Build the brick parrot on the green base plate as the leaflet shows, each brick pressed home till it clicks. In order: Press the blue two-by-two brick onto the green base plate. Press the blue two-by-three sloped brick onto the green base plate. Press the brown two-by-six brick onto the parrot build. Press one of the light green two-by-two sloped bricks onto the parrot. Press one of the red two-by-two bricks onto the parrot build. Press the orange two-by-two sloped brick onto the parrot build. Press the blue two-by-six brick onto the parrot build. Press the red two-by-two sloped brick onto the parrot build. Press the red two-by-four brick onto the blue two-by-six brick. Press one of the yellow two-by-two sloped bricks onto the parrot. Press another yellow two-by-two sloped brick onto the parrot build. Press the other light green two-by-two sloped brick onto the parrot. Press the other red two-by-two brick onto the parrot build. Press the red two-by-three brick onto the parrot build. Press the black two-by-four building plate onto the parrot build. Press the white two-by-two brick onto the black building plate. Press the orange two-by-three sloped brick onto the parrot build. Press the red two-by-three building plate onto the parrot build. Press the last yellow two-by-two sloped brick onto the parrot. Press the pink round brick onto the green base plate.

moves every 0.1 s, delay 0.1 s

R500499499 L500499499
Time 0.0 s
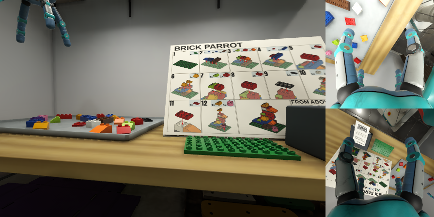C501 R541436303500600500413501550126t500427623i572500623m500572623r428500623e563417244 L427458341500600501587501450126t500573623i573500623m500427623r427500623e383438293 E530502

R499497499 L500498499
R499494499e499496500 L499494499e500496499
R499490499e499492499 L499490499e500491498
R499487498e498488498 L499487498e500486496
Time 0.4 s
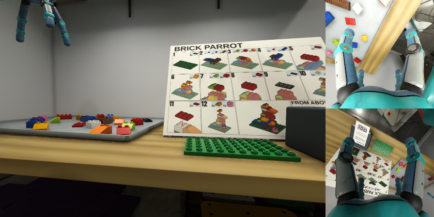C501 R540436303500600500413500550126t500427623i572500623m500572623r428500623e562418243 L426458340500600501587501450126t500573623i573500623m500427623r427500623e383437292 E530502

R499484499e496485498 L500484499e500482495
R499480499e495481497 L499480499e501477495
R500477499e494479497 L499477499e501473494
R500474499e491480499 L500474499501500500500e502472494
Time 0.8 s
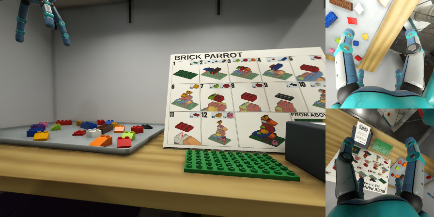C501 R540436302500600500413501550126t500427623i572500623m500572623r428500623e560418243 L426458340500600501587501450126t500573623i573500623m500427623r427500623e384436290 E530502

R500471500e484478498 L500471500e504469493
R499472500e484477497 L499472499e504470494
R499473499501500499500e490478497 L499474499e503472495
R499476499e496479498 L500476499e502474496
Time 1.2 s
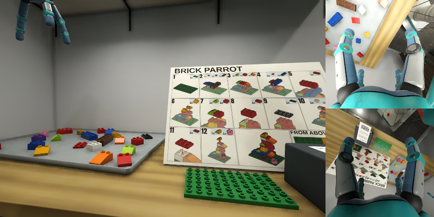C501 R541435303501600500413501550126t500427623i572500623m500572623r428500623e554419242 L426457340500600501587501450126t500573623i573500623m500427623r427500623e385433288 E530502

R500476500e495479498 L500476500e502474497
R500476500e494479499 L500476500e502475497
R499476500e495479499 L500476499e502475497
R500477500e495479499 L500476499e501475497
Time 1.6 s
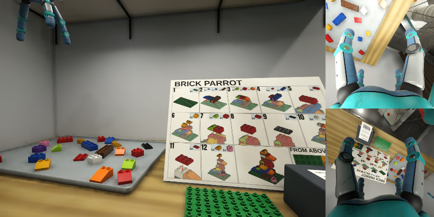C501 R541435303501600501413501550126t500427623i572500623m500572623r428500623e552420242 L427457341500600501587501450126t500573623i573500623m500427623r427500623e386432287 E530502

R500476500e495479499 L500476500e502475497
R499474499e496478498 L499476500e502475497
R498472498500500500500e497477497 L499476499e501475498
R498471497e498476496 L500476499e502475498
